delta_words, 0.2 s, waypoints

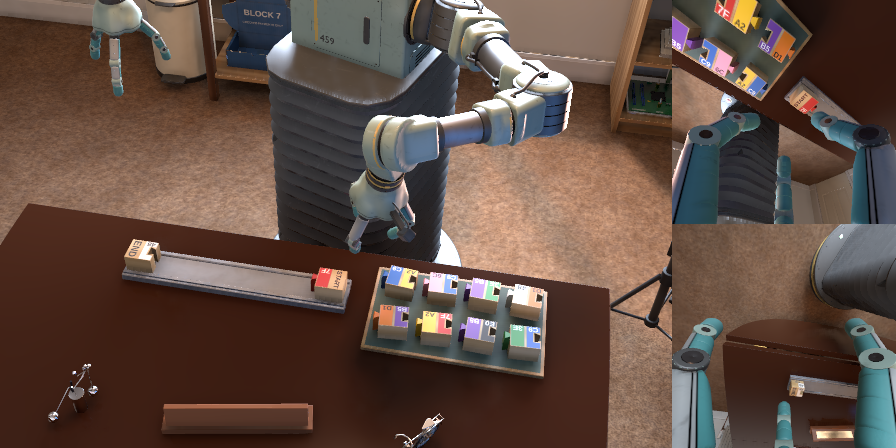R -414 971 1468, 0 100 0, 85 0 -52, 142, tips 0 -82 147, 71 41 147, -71 41 147. L 58 1039 1073, -12 97 23, -56 13 -82, 65, tips 0 43 147, 34 -20 147, -34 -20 147. Base. Camera 1238, 0 69 72, 100 0 0

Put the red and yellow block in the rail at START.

R right 0 tipaway 0 L right 56 down 11 near 30 tipaway 3 ccw 21 tipleft 2 open 2t500498500i502499500m498499500 B500500500
